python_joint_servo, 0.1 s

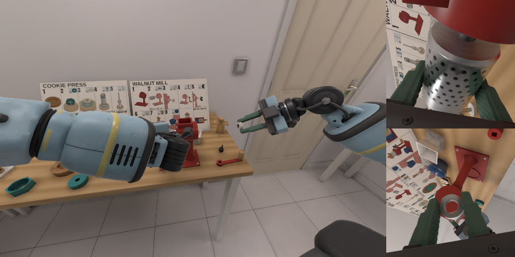R joints 60 74 -10 115 -76 64 116, 508 -327 188, 53 62 -58, -80 15 -58, 29. L joints 145 -5 -123 94 46 -81 -154, 626 -25 149, 93 17 -32, -34 6 -94, 58. Torso joints 391. Base. Camera 204 -30 434, 78 -28 -55, -34 -94 0
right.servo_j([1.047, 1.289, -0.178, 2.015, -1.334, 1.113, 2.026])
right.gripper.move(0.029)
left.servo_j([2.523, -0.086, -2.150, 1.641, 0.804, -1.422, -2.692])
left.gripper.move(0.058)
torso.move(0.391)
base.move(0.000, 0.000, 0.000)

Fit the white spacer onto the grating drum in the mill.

right.gripper.move(0.000)
left.servo_j([2.519, -0.098, -2.144, 1.632, 0.807, -1.425, -2.692])
left.gripper.move(0.049)
